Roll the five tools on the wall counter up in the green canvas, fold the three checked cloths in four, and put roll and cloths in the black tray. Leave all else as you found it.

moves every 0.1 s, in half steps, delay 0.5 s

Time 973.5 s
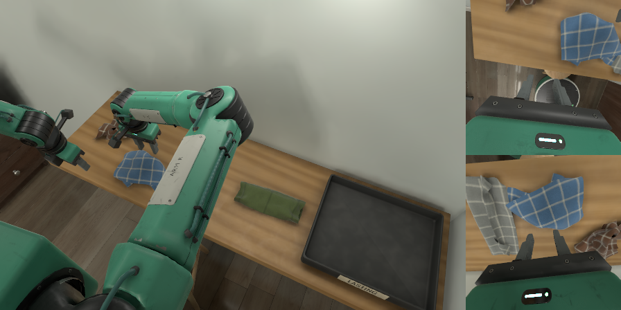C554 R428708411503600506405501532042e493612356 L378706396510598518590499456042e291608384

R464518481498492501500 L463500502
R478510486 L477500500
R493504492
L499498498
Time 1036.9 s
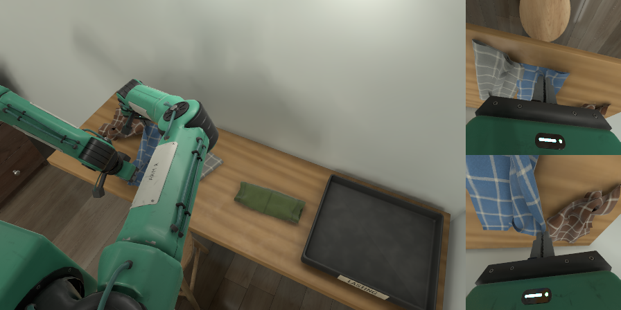C554 R421713447492594534401488508003e477623359 L417723395514595527409502541002e330623398

R502490499503504501500 L497492499
R501484502501508502500 L492486501
R501474504499512503500 L486480503
R499468504499514504500 L480474505
R502466506499516504500 L479472505
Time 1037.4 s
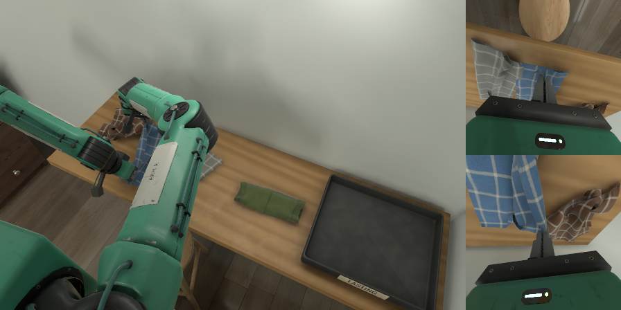C554 R421712448491594534401488508003e476623359 L416722395514595527409502541002e330623398

R502466506499516504500 L479472505
R500464506499518504500 L479472505
R502466506499518504500 L479472505
R502468506499516504500 L480474505
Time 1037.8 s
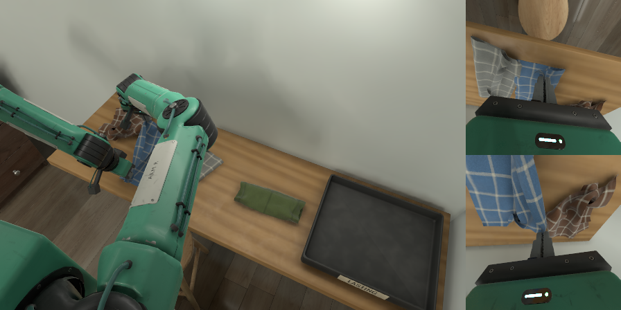C554 R421709449492594534402487514003e476622359 L414720396514595527409502541002e328622397

R502472506499512503500 L484478503
R501478504499510503500 L488482502
R500484500 L492488501
R502490499500504500500
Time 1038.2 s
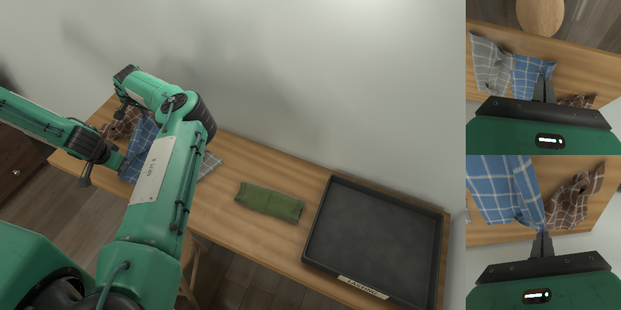C554 R421702450493594534405484526003e476618360 L410714398514595527409502541002e322617397

hold
hold
hold
hold
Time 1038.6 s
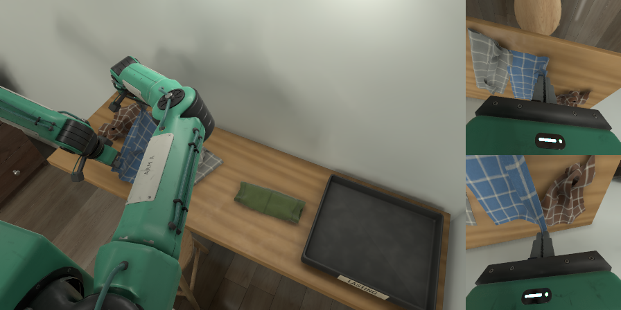C554 R421697452494594533408482534002e475615360 L406710399514595527409502541002e318614396

hold
hold
hold
R499506498501500502500 L494500500
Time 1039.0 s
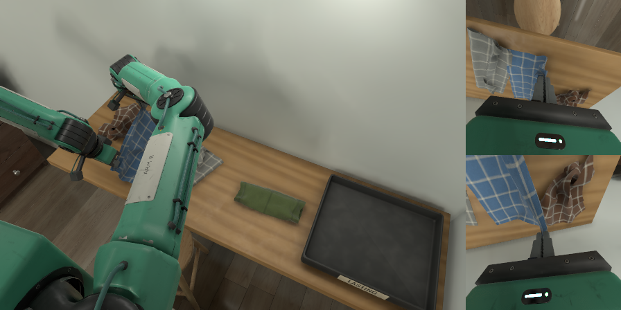C554 R421697452494594533408482535002e475615360 L406710400514595527409502541002e317613396

R497518499501500504500 L486502503
R496530499499502504500 L483506506
R496534499498502507500 L483508506
R497532499 L487508505
R503524497500500506500 L494508500
R511518490503500509500 L505508496
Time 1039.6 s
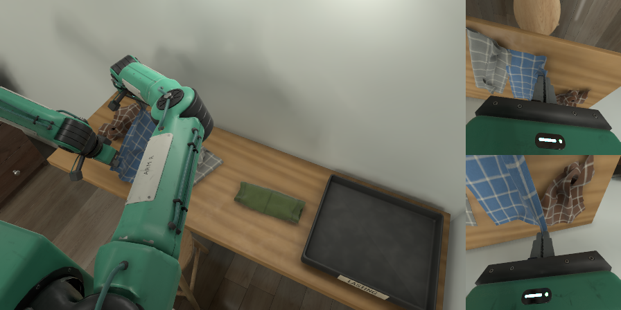C554 R421698452494594533408482535002e474616360 L405710400514595527409502541002e317613396

R523512488506500511500 L514508491
R535508484506500511500 L522508490
R538506482503500509500 L526508489
R542506481505500509500 L528508488
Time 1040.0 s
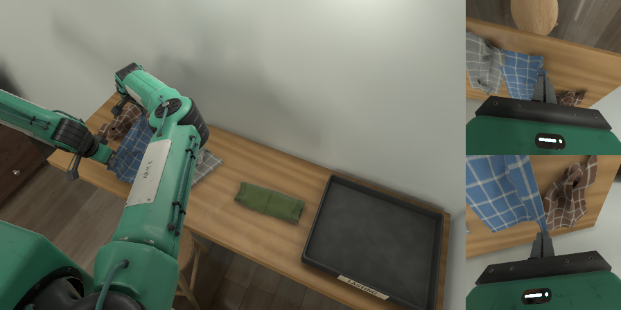C554 R420705453490594532409478536002e472621360 L402712402514595527409502541002e313614395

R540506480506500511500 L528508488
R538508480503500509500 L525510487501500504500
R535512484503500509500 L525512487503500508500
R533516484503500509500 L523512488503500509500
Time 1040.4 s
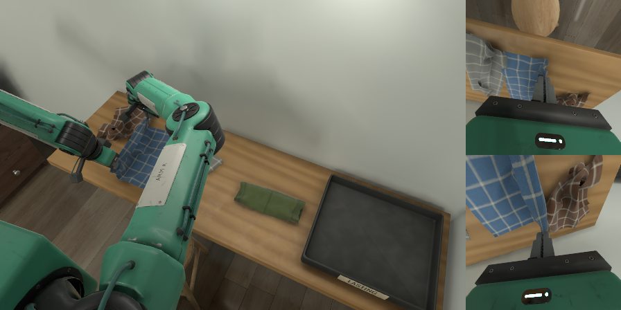C554 R425708450483592535411471535002e480623358 L405714400514595527409502541002e316616395

R532518482505500509500 L524512490504500511500
R530520483505500509500 L523512488504500511500e556506508
R528520484505500509500 L523514488502500512500e560504507
R527522486503500509500 L522514490502500512500e554508504
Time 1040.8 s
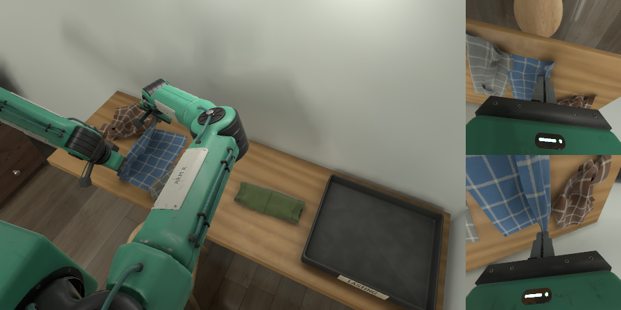C554 R433710447477589538414463534002e495624355 L411717398511595528409499541002e324619397

R525522487503498509500 L520514491504500511500
R523524488505500507500 L518518490503500509500
R521524486505500507500 L516520490
R519528487502500506500 L516520490
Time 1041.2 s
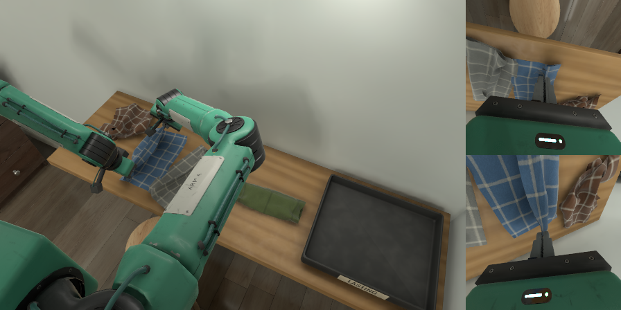C554 R440715444471586541416456533002e503628351 L415720396504595530409491540002e335620399

R519528489502500506500 L514522493
R515526488504500505500 L514522493
R512524492504500505500 L511520494
R508520493 L507514495
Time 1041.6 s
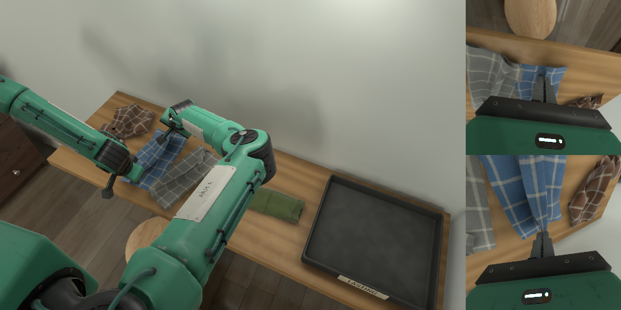C554 R444720443466584543419451532002e507632348 L419723395497595531410484540002e343622399

R506512494501500502500 L505510496
R502504495
hold
hold
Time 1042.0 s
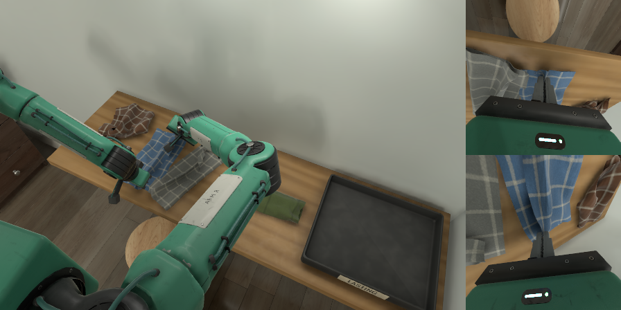C554 R448726441463581545421447531002e510637344 L422728394497595531410484540002e347626398

hold
hold
hold
R497496499
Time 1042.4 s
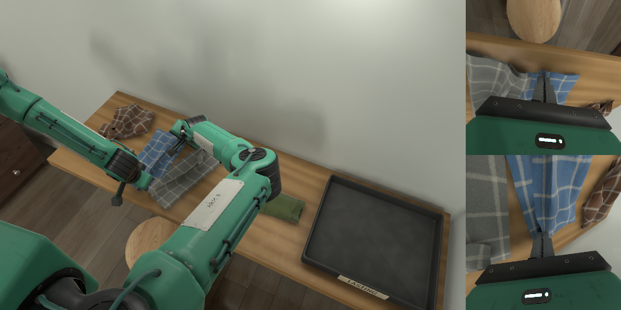C554 R449728440462581545422446530002e511640343 L423730393498595531410484540002e349628398

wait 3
R500498500
R503498503 L502498499
R505500507 L505500502
R507500508 L506500504
R508500510 L505500502
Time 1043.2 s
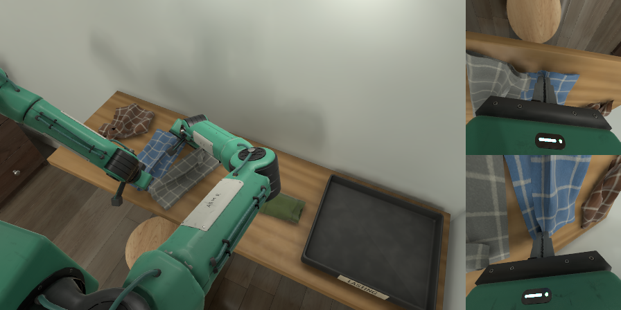C554 R449728441462581545422446530002e511640343 L423730393498595531410484540002e349628398

R505498509 L505498502
R505498507
R503498503 L502498499
R503498501
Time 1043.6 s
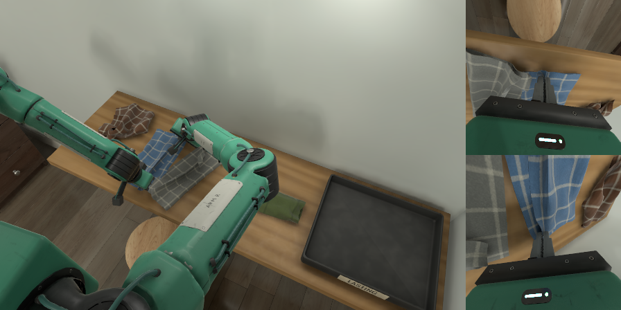C554 R450729443462581545422446530002e509642343 L424730394498595531410484540002e349628398

hold
hold
hold
hold
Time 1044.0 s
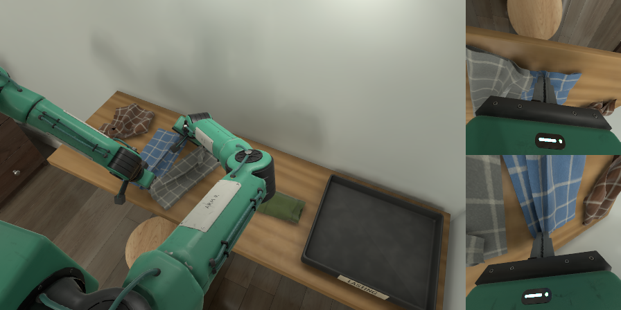C554 R451729444462581545422446530002e508643343 L425730395498595531410485540002e350628398

R501496497502500499506 L499498496500500500510
R503494497502500499512 L501498496500500500514
R505494496 L503498497
R504498494500500500508 L506498498501500502508
R504498494 L505498496
R504500494 L505498496500500500500
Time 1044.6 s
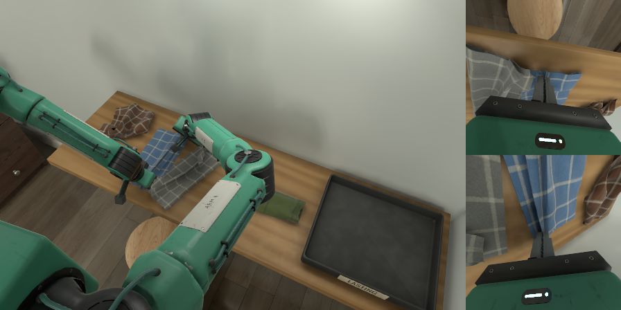C554 R451729444462581545422446530002e508643343 L425730395498595531410485540002e350628398

hold
hold
hold
R507488491499500496504 L507486495500500500503
